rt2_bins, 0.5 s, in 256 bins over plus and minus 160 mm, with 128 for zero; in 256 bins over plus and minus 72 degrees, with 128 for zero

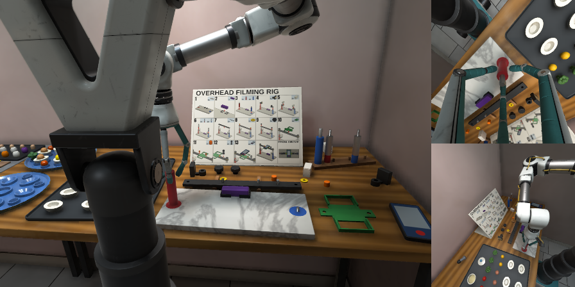R 282 10 909, 0 0 -100, 96 28 0, 34, tips 0 -23 200, 21 11 200, -20 12 199. Base. Camera -368 -224 1253, 92 15 -35, 14 -99 -5

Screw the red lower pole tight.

0 128 128 128 128 129 221 204 128 128 128 128 128 128 128 128 128 128 128 128
